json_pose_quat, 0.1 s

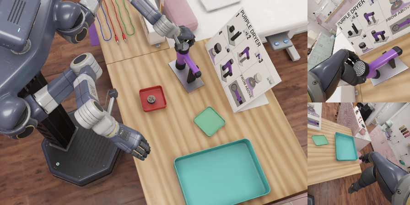R 473 -136 391, 0 0 -100, 100 0 0, 96, tips 15 -12 123, 21 106 124, 4 106 125, -13 107 122, -28 104 102. L 497 445 188, -1 0 -100, -67 -74 1, 52, tips 16 -13 124, 21 -80 125, 4 -80 125, -12 -73 121, -28 -76 109. Base. Camera 643 -412 1450, -13 39 -91, 94 34 1
{"right": {"position": [0.473, -0.136, 0.391], "rotation": [0.001, -0.707, -0.707, 0.002], "gripper": 0.096, "thumb": [0.015, -0.012, 0.123], "index": [0.021, 0.106, 0.124], "middle": [0.004, 0.106, 0.125], "ring": [-0.013, 0.107, 0.122], "little": [-0.028, 0.104, 0.102]}, "left": {"position": [0.497, 0.445, 0.188], "rotation": [0.003, 0.933, -0.360, -0.003], "gripper": 0.052, "thumb": [0.016, -0.013, 0.124], "index": [0.021, -0.080, 0.125], "middle": [0.004, -0.080, 0.125], "ring": [-0.012, -0.073, 0.121], "little": [-0.028, -0.076, 0.109]}, "base": [0.000, 0.000, 0.000]}

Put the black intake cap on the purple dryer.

{"right": {"rotation": [0.000, -0.707, -0.707, 0.001]}, "left": {"position": [0.497, 0.445, 0.186], "rotation": [0.003, 0.849, -0.529, -0.003], "gripper": 0.037, "thumb": [0.015, -0.026, 0.123], "index": [0.021, -0.072, 0.124], "middle": [0.005, -0.076, 0.124]}}
